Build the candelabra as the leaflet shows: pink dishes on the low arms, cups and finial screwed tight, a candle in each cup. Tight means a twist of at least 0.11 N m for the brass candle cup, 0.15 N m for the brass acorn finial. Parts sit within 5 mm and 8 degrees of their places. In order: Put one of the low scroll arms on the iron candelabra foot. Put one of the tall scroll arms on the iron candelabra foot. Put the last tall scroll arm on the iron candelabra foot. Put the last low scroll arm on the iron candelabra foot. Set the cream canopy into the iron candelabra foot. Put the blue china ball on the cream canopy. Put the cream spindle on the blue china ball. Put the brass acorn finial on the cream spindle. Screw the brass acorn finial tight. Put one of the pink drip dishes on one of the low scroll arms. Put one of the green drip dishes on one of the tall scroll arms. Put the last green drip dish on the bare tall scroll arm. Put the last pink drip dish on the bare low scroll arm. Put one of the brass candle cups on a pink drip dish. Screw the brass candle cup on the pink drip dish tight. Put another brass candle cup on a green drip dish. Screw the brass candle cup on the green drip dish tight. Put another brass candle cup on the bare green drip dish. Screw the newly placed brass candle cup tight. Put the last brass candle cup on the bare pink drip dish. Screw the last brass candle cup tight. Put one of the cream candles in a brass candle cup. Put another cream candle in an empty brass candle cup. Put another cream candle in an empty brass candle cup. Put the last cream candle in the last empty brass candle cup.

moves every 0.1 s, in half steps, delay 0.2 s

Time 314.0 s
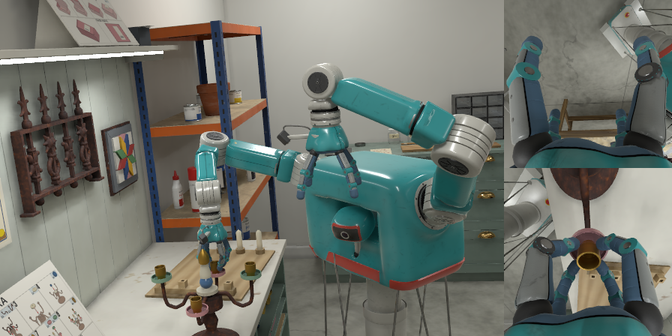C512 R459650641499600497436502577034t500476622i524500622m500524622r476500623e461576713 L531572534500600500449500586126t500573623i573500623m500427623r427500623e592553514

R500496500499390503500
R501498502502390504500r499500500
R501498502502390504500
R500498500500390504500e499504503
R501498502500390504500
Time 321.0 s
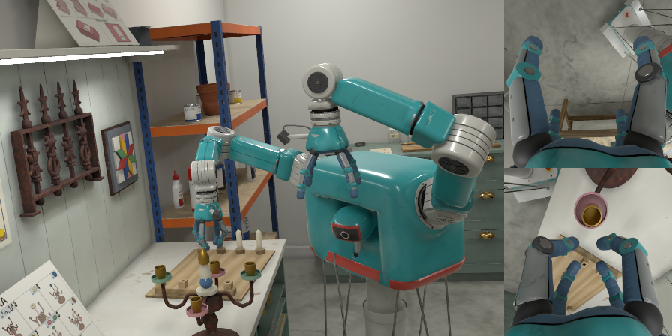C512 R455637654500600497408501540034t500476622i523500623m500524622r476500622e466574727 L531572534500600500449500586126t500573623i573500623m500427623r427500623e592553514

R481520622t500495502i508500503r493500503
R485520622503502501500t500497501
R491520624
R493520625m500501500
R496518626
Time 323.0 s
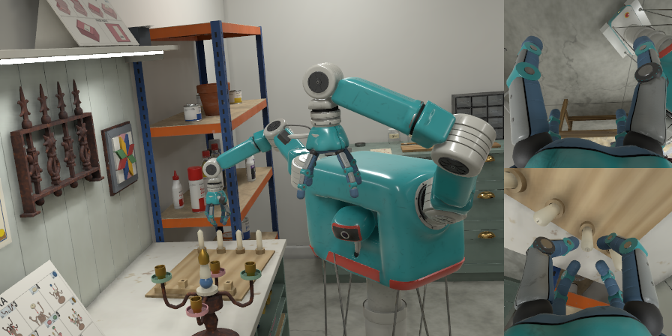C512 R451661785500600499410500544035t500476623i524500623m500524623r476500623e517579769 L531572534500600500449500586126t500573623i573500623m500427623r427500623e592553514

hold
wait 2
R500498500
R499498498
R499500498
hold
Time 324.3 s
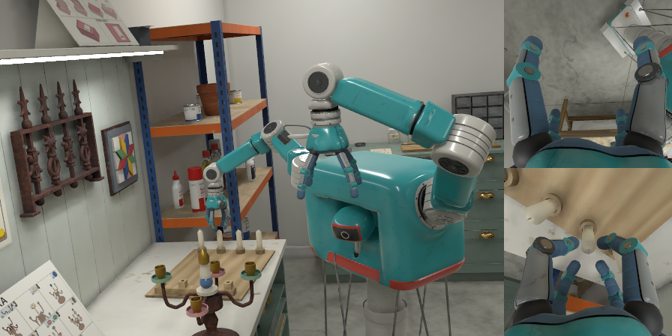C512 R451666787500600500410500544035t500476623i524500623m500524623r476500623e514579769 L532572534500600500449500586126t500573623i573500623m500427623r427500623e592553514

R503524501t500503499i495500498m500495498r505500498e475496490
Rt500506497i490500495m500489495r510500495
Rt500511493i485500491m500483490r515500491
Rt500512494i483500492m500483491r517500492
Ri484500492r516500492
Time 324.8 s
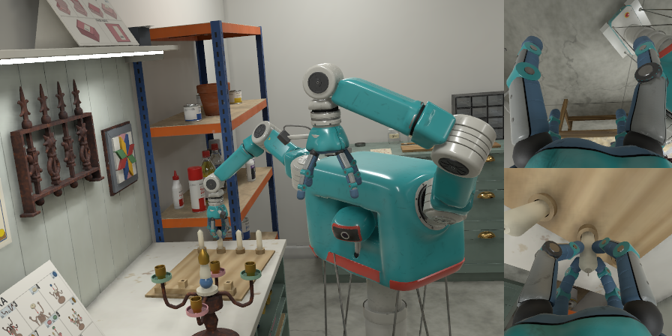C512 R451675787500600500410500544017t500485622i515500622m500515623r485500622e507579766 L531572534500600500449500586126t500573623i573500623m500427623r427500623e592553514

hold
R500494500
R500478500
R500458500
R497438490
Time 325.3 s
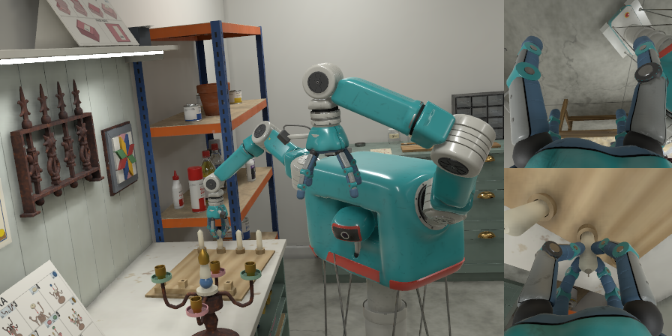C512 R451674787500600500410500544016t500486622i515500622m500515622r485500622e507579766 L531572534500600500449500586126t500573623i573500623m500427623r427500623e592553514

R491428471500498500500
R478440435
R464458402500498500500
R457468387500496500500
R455470384
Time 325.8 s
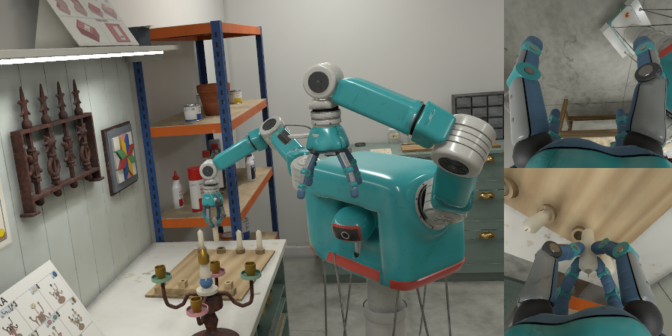C512 R447659777499600500410499543016t500486622i515500622m500515622r485500622e513576767 L532572534500600500449500586126t500573623i573500623m500427623r427500623e592553514

R457470383499496498500
R458468385499496498500
R458468385500496500500
R458470385500496500500
R458470385498496501500
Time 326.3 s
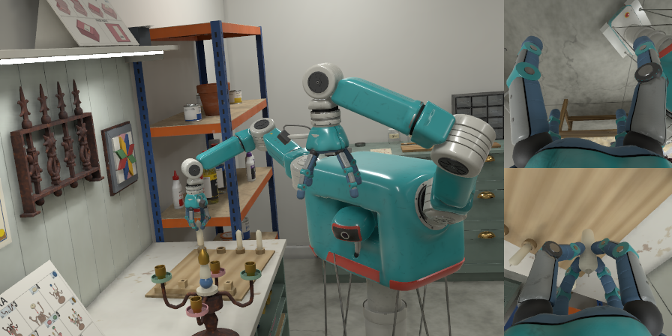C512 R434651742500600500408500539016t500486622i515500622m500515622r485500622e501576763 L531572534500600500449500586126t500573623i573500623m500427623r427500623e592553514

R456468386498496501500
R458468385500496500500e429502450
R460468384500496500500
R466466383498496501500
R476468381498496501500
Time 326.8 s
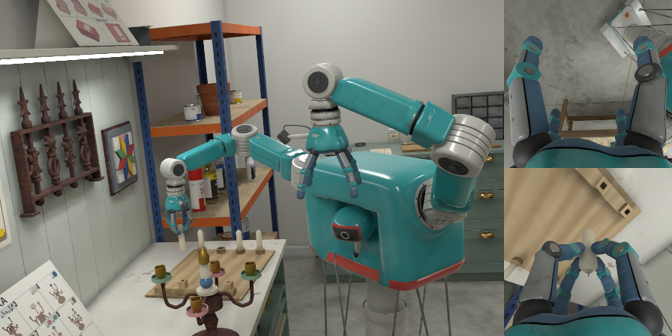C512 R422643710500600500407500536016t500486622i515500622m500515622r485500622e482577751 L531572534500600500449500586126t500573623i573500623m500427623r427500623e592553514

R485468381500494500500
R493466379500494500500
R504466378500496500500
R513468379500496500500
R524468380498496501500i485499492r515499492
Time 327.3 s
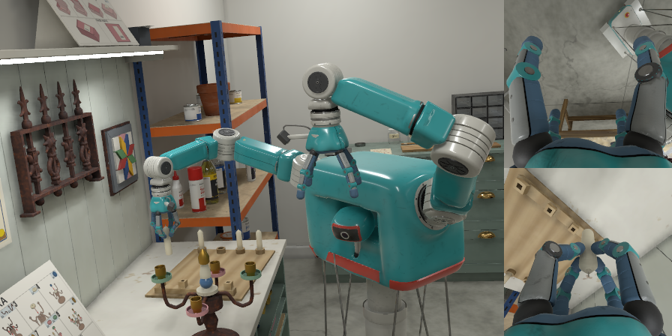C512 R418635680500600500405500532016t500486622i515500622m500515622r485500622e470577735 L531572534500600500449500586126t500573623i573500623m500427623r427500623e592553514

R532468382498496501500i485499492r515499492e474484424
R538468384500494500500i485499492r515499492e481478418
R542468384i485499492r515499492
R545468385500496500500i485499492r515499492
R543468386498496501500i485499492r515499492
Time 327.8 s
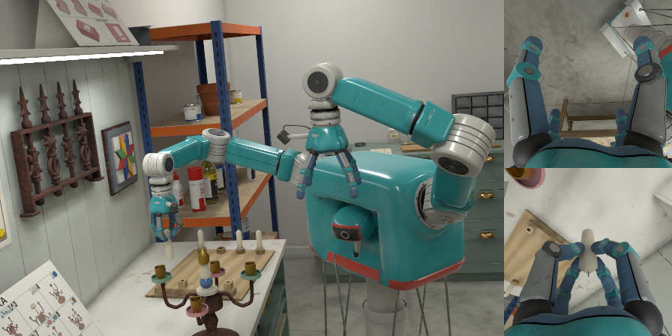C512 R427627644500600500404500528016t500486622i515500622m500515622r485500622e461573709 L531572534500600500449500586126t500573623i573500623m500427623r427500623e592553514

R542468384498496501500i485498492r515498492
R542468384500496500500t500511494i485498492r515498492e509486394
R542468384500496500500i485498492r515498492e518484389
R544468384500496500500i485498492r515498492
R544470384498496501500i485498492r515498492
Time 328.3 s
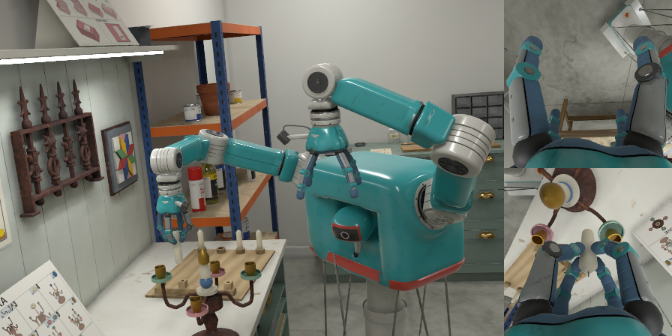C512 R438620615500600500403500524016t500486622i515500622m500515622r485500622e461570687 L531572534500600500449500586126t500573623i573500623m500427623r427500623e592553514

R541482387498496501500i485498492r515498492
R536516403i485498492r515498492
R528548424500498500500i485498492r515498492
R516558459500498500500i485498492r515498492
R507550486i485498492r515498492
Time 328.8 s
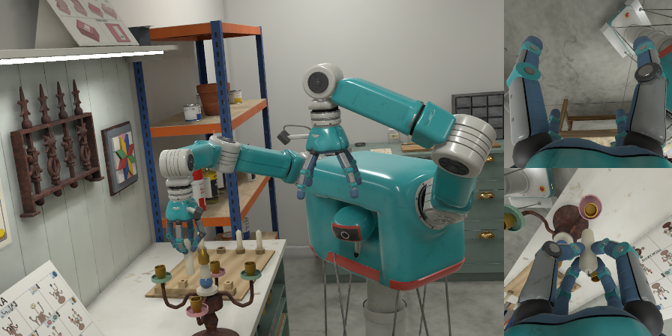C512 R449619586500600500402500521016t500486622i515500622m500515622r485500622e470571657 L531572534500600500449500586126t500573623i573500623m500427623r427500623e592553514

R502528499i485498492r515498492
Ri485498492r515498492e499498503
Ri485498492r515498492
Ri485498492r515498492
Ri485498492r515498492
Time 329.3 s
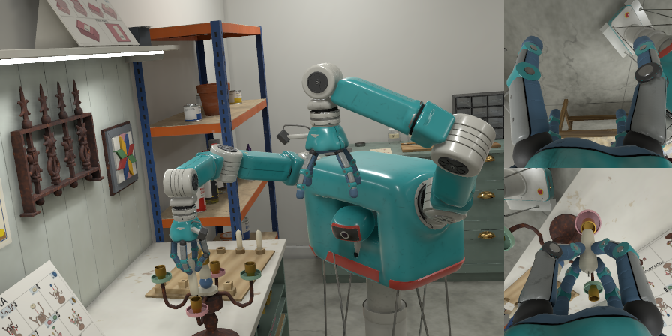C512 R450628582500600500402500521016t500486622i515500622m500515622r485500622e472577652 L531572534500600500449500586126t500573623i573500623m500427623r427500623e592553514

Ri485498492r515498492
R502496504i485498492r515498492
Ri485498492r515498492
Ri485498492r515498492
R501496502i485498492r515498492
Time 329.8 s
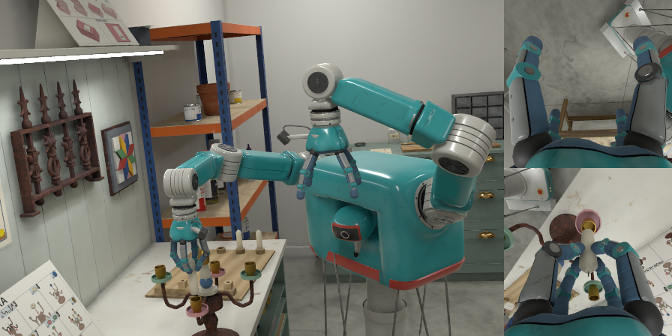C512 R450628583500600500402500521016t500486622i515500622m500515622r485500622e471577652 L531572534500600500449500586126t500573623i573500623m500427623r427500623e592553514

Ri485498492r515498492
Ri485498492r515498492
R502498499i485498492r515498492
R503502496504500500500i485498492r515498492
R504504494506500499500i485497492r515497492
R505504491i485497492r515497492
R504504494i485497492r515497492
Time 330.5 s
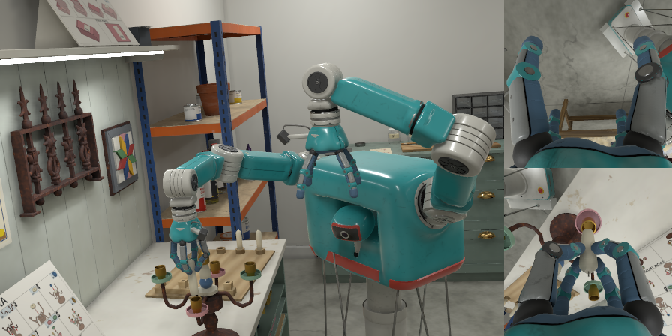C512 R450628582500600502402500521016t500486622i515500622m500515622r485500622e472577651 L531572534500600500449500586126t500573623i573500623m500427623r427500623e592553514

R501506497i485497492r515497492
R500504500i485497492r515497492
R502504499i485497492r515497492
R503506501i485497492r515497492
R503508501i485497492r515497492
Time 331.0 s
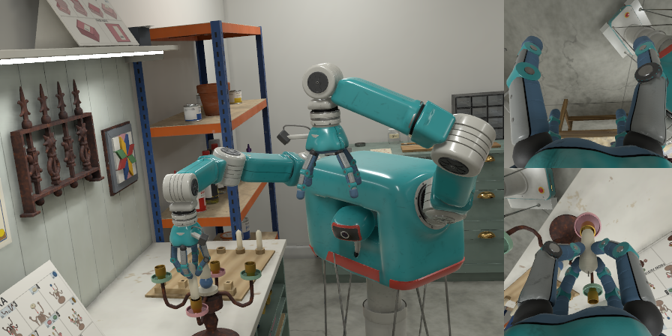C512 R450630581501600503402500521016t500486622i515500622m500515622r485500622e474579648 L531572534500600500449500586126t500573623i573500623m500427623r427500623e592553514

R501508502i485497492r515497492
R501508502i485497492r515497492
R501508502i485497492r515497492
R503508501i485497492r515497492
R503508501i485497492r515497492
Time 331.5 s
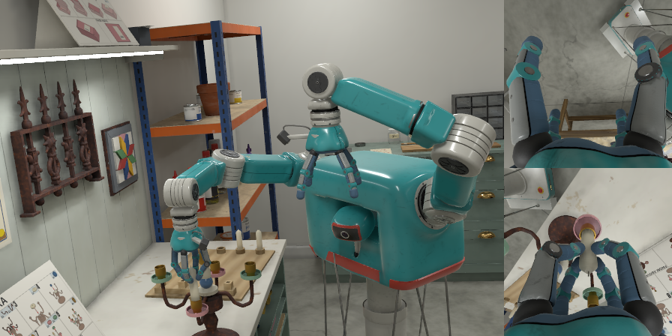C512 R450633581500600503402500521016t500486622i515500622m500515622r485500622e473580649 L531572534500600500449500586126t500573623i573500623m500427623r427500623e592553514

R501506502t500508496i490498495m500489495r510498495
R501502502t500502499i497500499m500497499r502500499
Rt500499500i501500500m500501500r499500500
Rt500497500i502500500m500502500r498500500
Rt500497500i503500500m500503500r497500500
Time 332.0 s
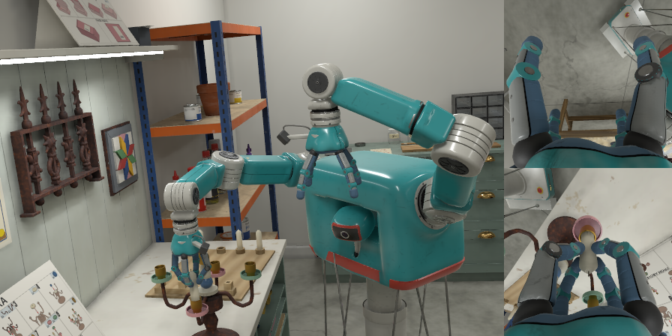C512 R450636581501600503402500521017t500485622i515500622m500516623r484500622e473582649 L531572534500600500449500586126t500573623i573500623m500427623r427500623e592553514

hold
hold
Rt500499500i502500500m500502500r498500500
Rt500498500
Ri502500500m500502500
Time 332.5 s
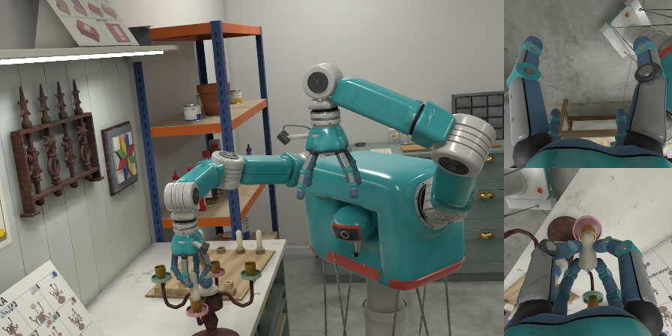C512 R450636581500600503402500521024t500482622i519500623m500519623r481500623e472582649 L531572534500600500449500586126t500573623i573500623m500427623r427500623e592553514

hold
Rt500499501i501500501r499500501
hold
R503490501t500496500i504500500m500504500r496500500
R503466501t500496500i504500500r496500500
R502434504t500497500
R502404513
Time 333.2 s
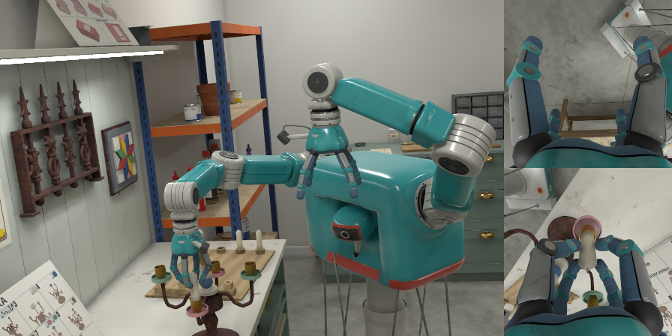C512 R450635581500600503402500521029t500479623i521500623m500521623r479500623e473581649 L531572534500600500449500586126t500573623i573500623m500427623r427500623e592553514

R500394529e507444519
R497422563e477448568
R495460596e453458607
R491494615500500500500
R491516624
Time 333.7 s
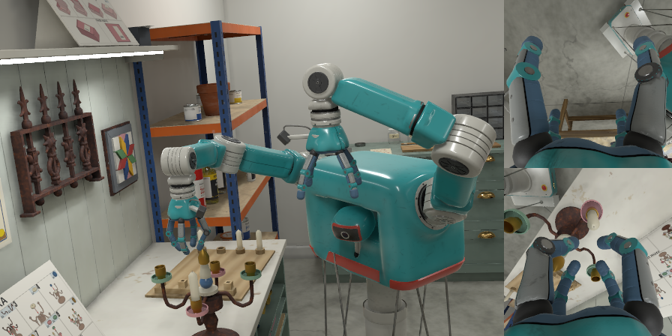C512 R450614588500600503402500521035t500476623i524500623m500524623r476500623e472570655 L532572534500600500449500586126t500573623i573500623m500427623r427500623e592553514

R492528628500500500500
R493528630
R493528630e493506630
R492528628500502500500e505506626
R492530628e514512622
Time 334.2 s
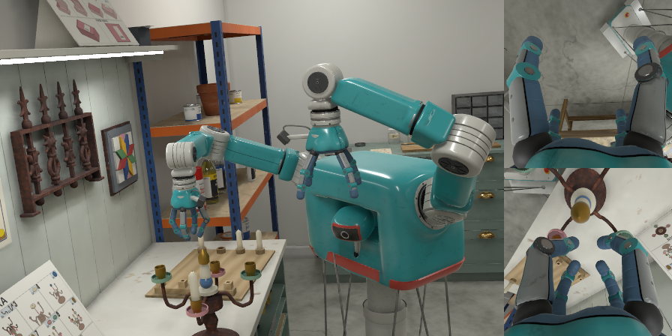C512 R446619624500600502402499521035t500476623i524500623m500524623r476500623e461568698 L531572534500600500449500586126t500573623i573500623m500427623r427500623e592553514

R491530629e523516618
R491530629e534514612
R492526628
R492526628500500500500
R491528629
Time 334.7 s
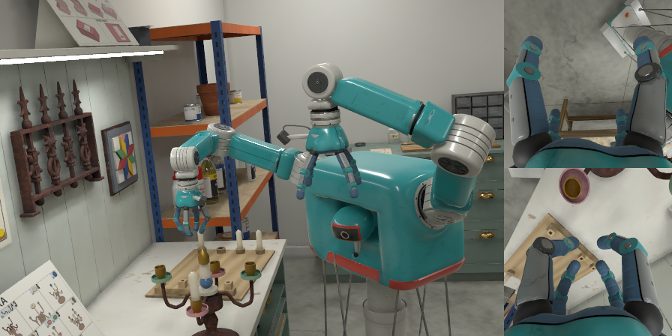C512 R443627656500600502402499522035t500476623i524500623m500524623r476500623e466571725 L531572534500600500449500586126t500573623i573500623m500427623r427500623e592553514

R491528629
R492528626500502500500
R492528626
R490528627
R490528627
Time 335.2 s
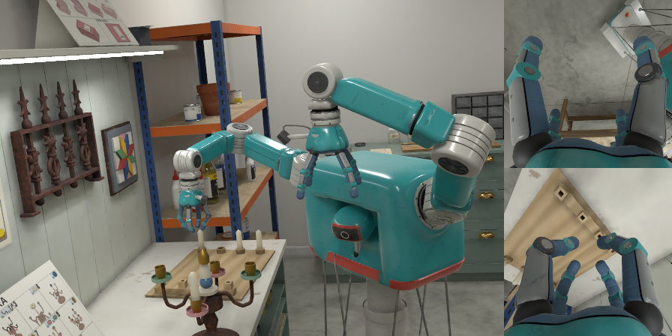C512 R441636694500600501403500522035t500476623i524500623m500524623r476500623e486576754 L531572534500600500449500586126t500573623i573500623m500427623r427500623e592553514

R490528627
R490528627
R490528627500502500500
R490528627e535506519
R491528629
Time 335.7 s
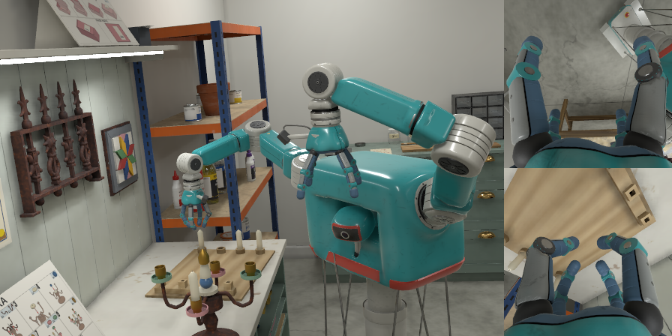C512 R438643726500600501403500523035t500476623i524500623m500524623r476500623e499576762 L531572534500600500449500586126t500573623i573500623m500427623r427500623e592553514

R490528627498500501500
R490528627
R490528627
R490530627
R490530622
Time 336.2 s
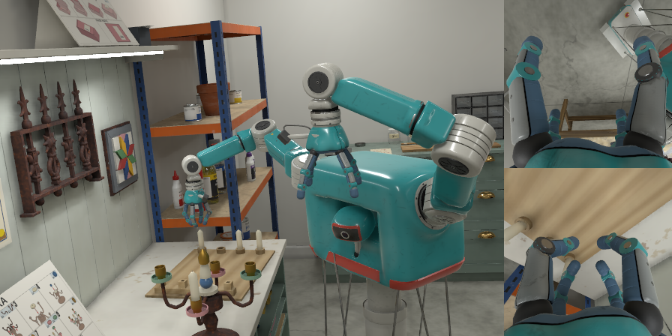C512 R435652761500600500403500524035t500476623i524500623m500524623r476500623e505577765 L531572534500600500449500586126t500573623i573500623m500427623r427500623e592553514

R492528613
R494530580501500502500
R495534545
R498524519
hold
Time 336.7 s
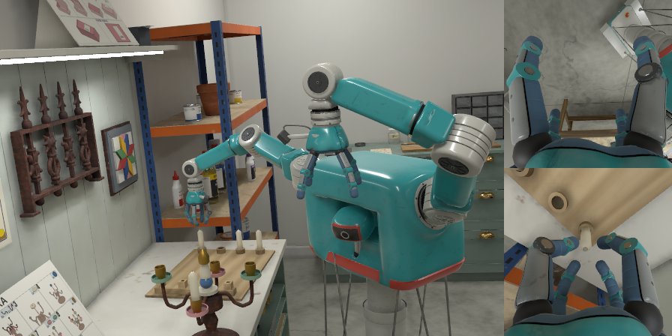C512 R432660790500600500403500524035t500476623i524500623m500525623r476500623e494581760 L531572534500600500449500586126t500573623i573500623m500427623r427500623e592553514

hold
hold
R500498500
hold
R500508500
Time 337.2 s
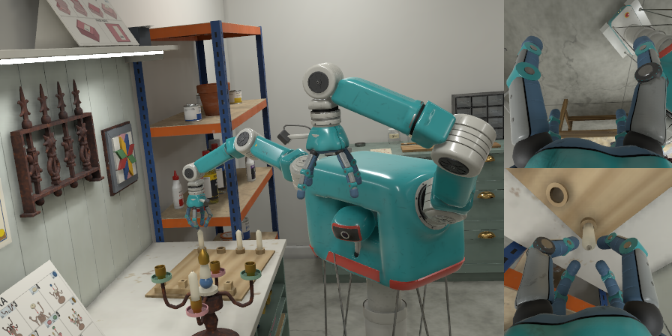C512 R432664793500600500403500524035t500476623i524500623m500525623r476500623e491583759 L531572534500600500449500586126t500573623i573500623m500427623r427500623e592553514

R499528498
R499544498t500508500i492500500m500493500r508500500
R498548501t500512500i488500500m500488500r512500500e484528494
R500536500t500511500i488500500m500488500
R503518501t500504499i494500498m500494498r506500498
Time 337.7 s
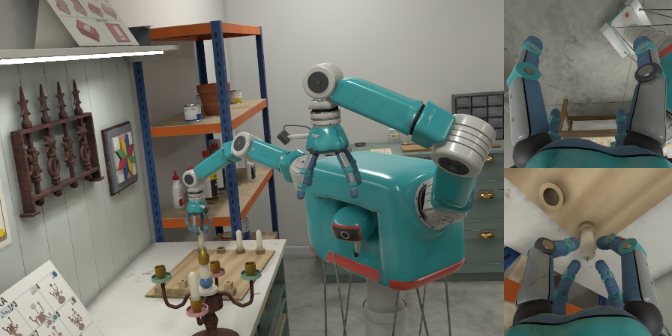C512 R432671792500600500403500523029t500479623i522500623m500522623r478500623e488585758 L531572534500600500449500586126t500573623i573500623m500427623r427500623e592553514

Rt500507496i489500494m500489494r511500494
R499500498t500511493i483500490m500483490r517500490
Rt500512493i483500490m500482490r518500490
Rt500511494m500483491r517500491
hold
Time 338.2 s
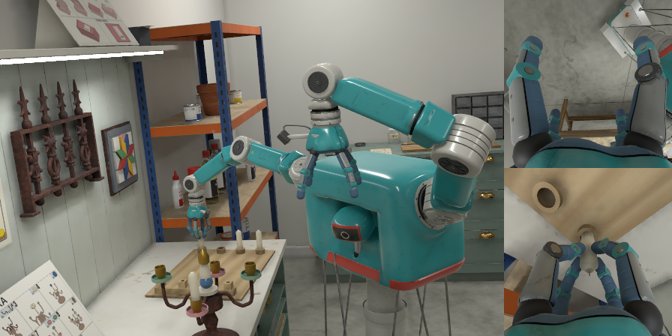C512 R431675792500600500403500524016t500486622i515500623m500516623r485500622e487588758 L531572534500600500449500586126t500573623i573500623m500427623r427500623e592553514

Ri484500491
R501496502
R503480501
R502458499
R501436484
R501426464
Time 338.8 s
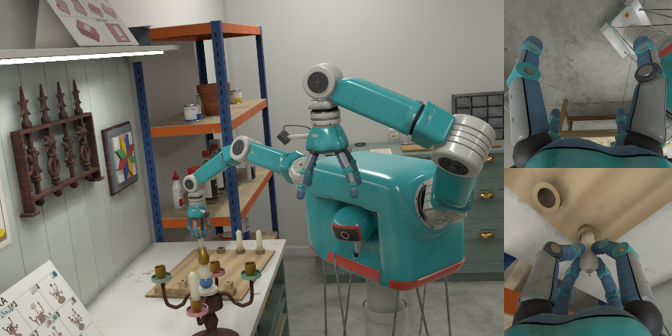C512 R431674792500600500403500524015t500487622i515500622m500516623r485500622e487587758 L531572534500600500449500586126t500573623i573500623m500427623r427500623e592553514

R499436428
R495452392
R495460374
R494462372500502500500
R494464372
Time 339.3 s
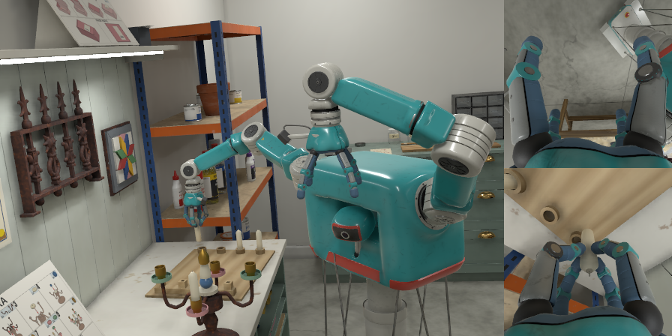C512 R431657774499600500403499524015t500487622i515500622m500516623r485500622e499577762 L531572534500600500449500586126t500573623i573500623m500427623r427500623e592553514

R496464371
R496462371
R494462372
R494464372499502498500
R494464372
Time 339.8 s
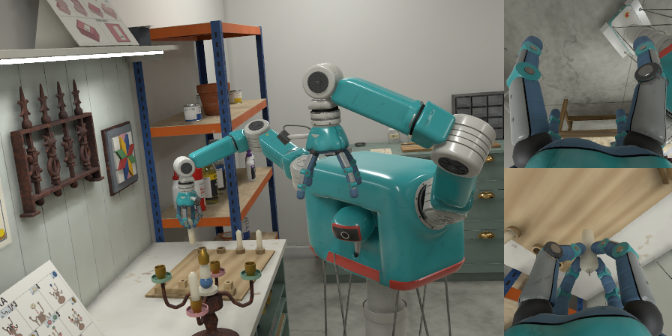C512 R429647738499600500403499524015t500487622i515500622m500516623r485500622e496576760 L531572534500600500449500586126t500573623i573500623m500427623r427500623e592553514

R495462374
R495462374e444500456
R495462374
R494462372498502501500
R494464372
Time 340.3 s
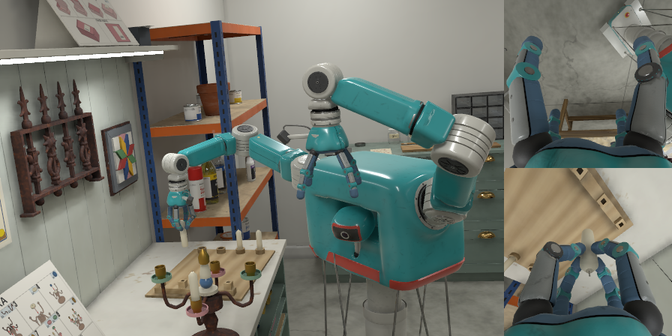C512 R427638703500600500403500525015t500487622i515500622m500516623r485500622e481577749 L531572534500600500449500586126t500573623i573500623m500427623r427500623e592553514

R494462372
R495462374
R495462374e451488402
R495462374t500510495i484500492m500482490
R494460372500502500500
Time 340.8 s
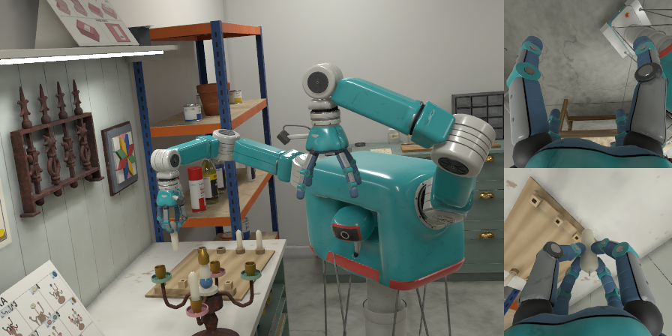C512 R426628668500600500403500526015t500487622i515500622m500516623r485500622e465576726 L531572534500600500449500586126t500573623i573500623m500427623r427500623e592553514

R494462372
R495462374
R495462378
R496466385
R497486415
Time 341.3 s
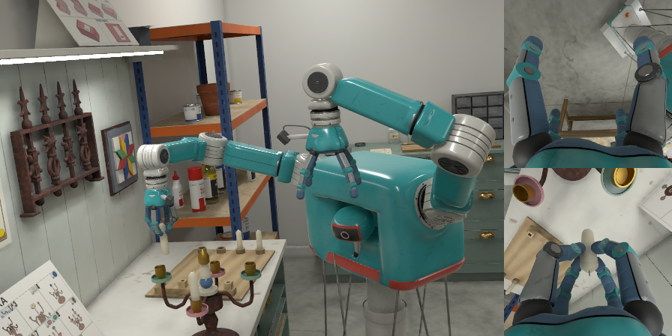C512 R424619636500600500404500527015t500486622i515500623m500515622r485500622e459574700 L531572534500600500449500586126t500573623i573500623m500427623r427500623e592553514

R498508450e509502445
R499512480
hold
hold
hold
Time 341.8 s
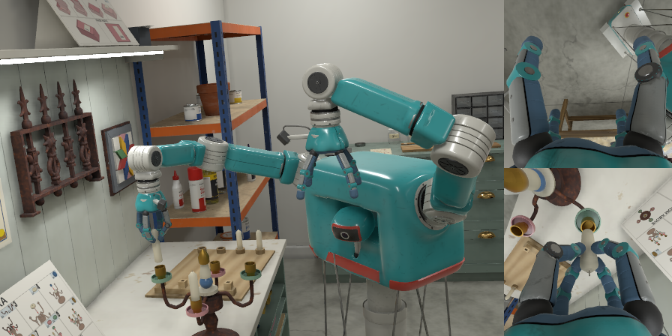C512 R423617616500600500404500527015t500486622i515500623m500515622r485500622e461574678 L531572534500600500449500586126t500573623i573500623m500427623r427500623e592553514

R501498502
R502500499499500498500
R503504496498500496500
R502506495500500496500
R500506496
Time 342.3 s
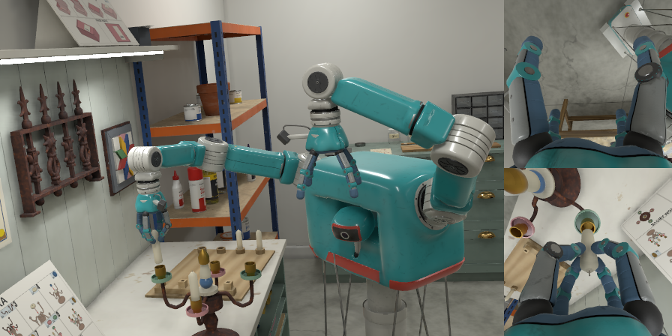C512 R423618616501600500404501527015t500486622i515500623m500515622r485500622e461574678 L531572534500600500449500586126t500573623i573500623m500427623r427500623e592553514

R501506497
R502504499
R503504501
R503506501
R501508502
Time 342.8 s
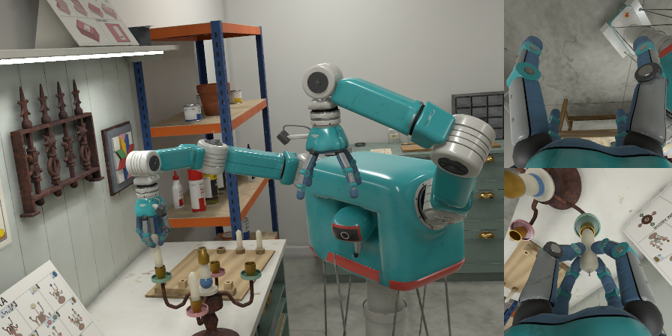C512 R423621615502600500404502527015t500486622i515500623m500515622r485500622e461576677 L531572534500600500449500586126t500573623i573500623m500427623r427500623e592553514

R503508501
R503508501
R503508501
R501508502
R501508502
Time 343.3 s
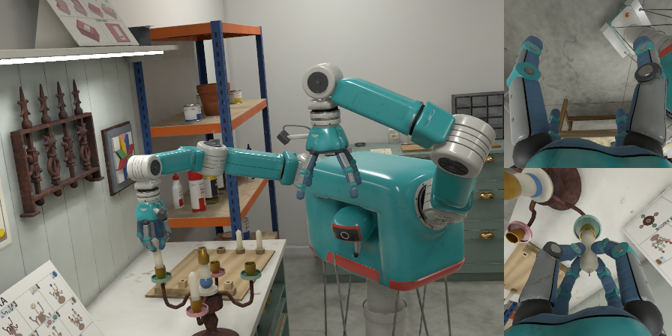C512 R423624615502600500404502527015t500486622i515500623m500515622r485500622e460578677 L531572534500600500449500586126t500573623i573500623m500427623r427500623e592553514

R503506501t500506497i491500496m500490495r509500496
Rt500501500i499500500m500499500r501500500
Rt500499500i501500500m500501500r499500500
Rt500497500i503500500m500502500r498500500
Rt500496499i503500499m500503499r497500499
hold
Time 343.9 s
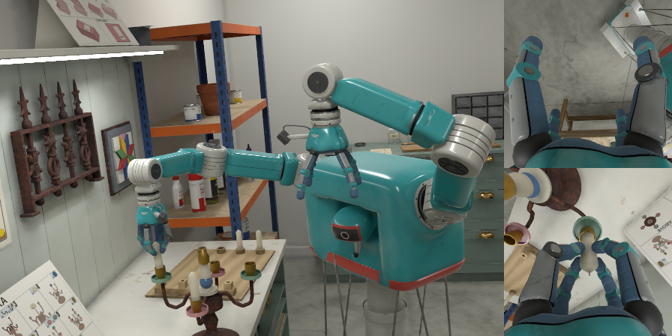C512 R423625615502600500404502527018t500485623i516500623m500517623r484500623e460579678 L531572534500600500449500586126t500573623i573500623m500427623r427500623e592553514

Rt500498500i502500500m500502500
Rt500498501i502500501r498500501
Rt500498501m500501501r498500501
hold
Ri501500500
Rt500499500r499500500
hold
R501486502t500496500i504500500m500504500r496500500
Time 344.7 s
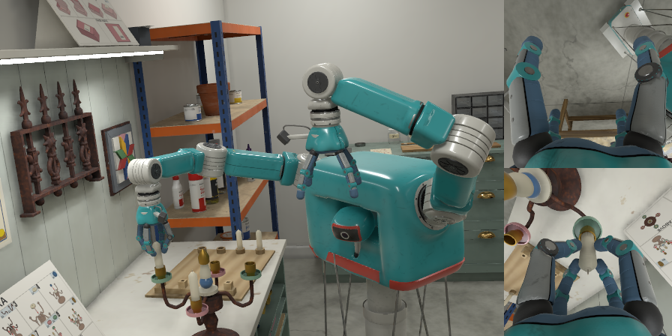C512 R423625615502600500404502527027t500480623i520500623m500521623r480500623e460579678 L531572534500600500449500586126t500573623i573500623m500427623r427500623e592553514

R501462502
R505442511
R512438534
R518456565500498500500
R522494598e492486613
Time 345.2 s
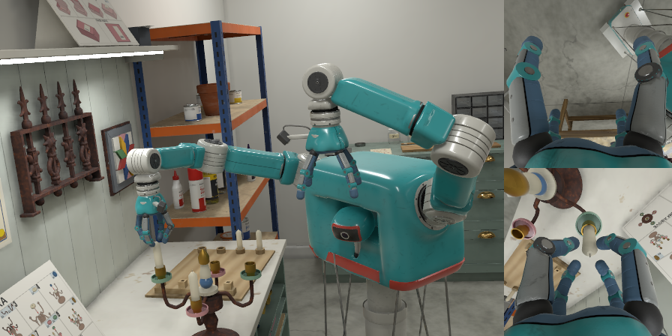C512 R424617617502600500404502527034t500476623i524500623m500524623r476500623e461576678 L531572534500600500449500586126t500573623i573500623m500427623r427500623e592553514

R528522615500496500500
R532532622500496500500
R531532620500496500500
R532532618500496500500
R532532618500494500500
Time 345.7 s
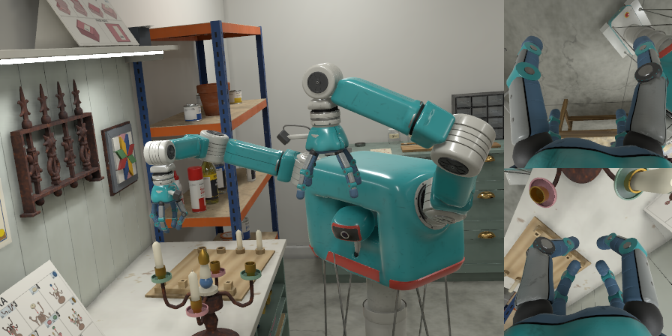C512 R430619645502600500403502524035t500476623i524500623m500524623r476500623e460573707 L531572534500600500449500586126t500573623i573500623m500427623r427500623e592553514

R531532620500494500500
R531530620
R530530619502496499500
R530532619502494499500
R530532619500494500500
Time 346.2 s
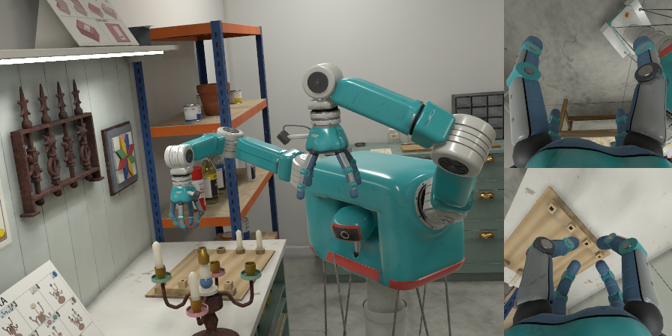C512 R438628677501600499402501520035t500476623i524500623m500524623r476500623e472576738 L531572534500600500449500586126t500573623i573500623m500427623r427500623e592553514

R530532619501496502500
R530532619501496502500
R527530618500494500500
R527530618e586496541
R530532619501496502500e584498533
